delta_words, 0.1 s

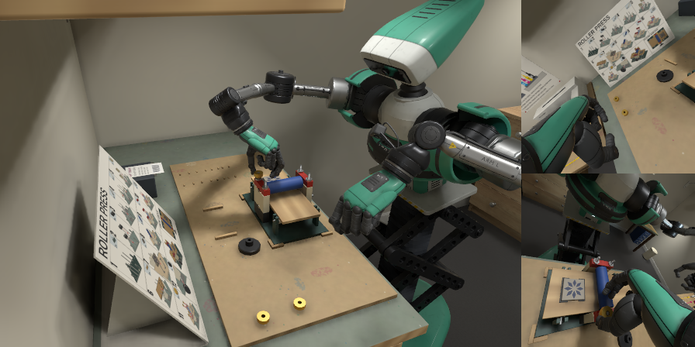R 15 466 878, 0 100 0, 98 0 -21, 38, tips 14 16 125, 23 70 125, 6 70 125, -10 40 66, -22 39 59. L 187 431 559, -1 100 0, 93 1 36, 12, tips 17 -28 107, 17 -66 108, 7 -43 74, -10 -40 66, -21 -39 59. Base. Camera 1415, 0 47 88, 100 -1 0

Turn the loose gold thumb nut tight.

R right 13 near 1 tipaway 0 close 9t501510499m500500500r500500500l500500500 L right 1 tipaway 0 open 1t500500500i500500500m500500500r500500499l501500500 B500500500
